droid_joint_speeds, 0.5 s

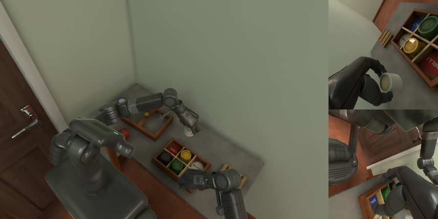R joints 38 53 -27 128 102 -89 -72, 314 -163 135, 24 18 -95, -58 81 0, 61, tips 15 8 124, 24 84 125, 6 85 126, -10 40 66, -22 39 60. L joints 65 23 -53 84 74 -71 -51, 561 32 114, 32 0 -95, 2 100 1, 46, tips 16 -15 124, 24 -76 125, 6 -76 125, -10 -40 59, -21 -41 53. Torso joints 257. Camera -45 -315 1072, 49 42 -76, 66 -75 1

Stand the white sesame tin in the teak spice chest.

[0.01, 0.00, 0.00, 0.00, 0.00, 0.00, 0.01, 0.36, 0.000, 0.000, 0.000, 0.000, 0.000, 0.000, 0.000, 0.000, 0.000, 0.000, 0.000, 0.000, 0.000, 0.000, 0.000, 0.05, -0.29, -0.16, 0.08, 0.19, -0.13, -0.26, 0.67, 0.000, 0.000, 0.000, 0.000, 0.000, 0.000, 0.000, 0.000, 0.000, 0.000, -0.002, -0.004, -0.001, -0.002, -0.004, -0.002]
